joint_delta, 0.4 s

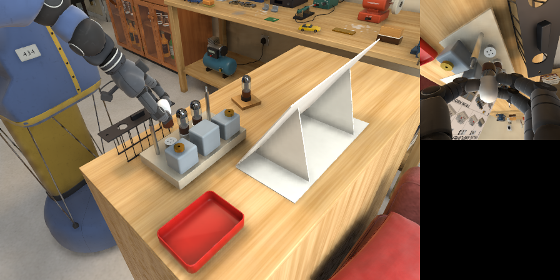R joints 123 37 -112 122 -48 3 36, 719 -7 153, 32 41 -86, -79 61 0, 23, tips 0 -27 158, 15 19 161, -15 17 161. Torso joints 504. Camera 1225 -464 593, -48 60 -63, 81 58 -7

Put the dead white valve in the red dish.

R501500502498498504500485t500514494i500484492m500488494
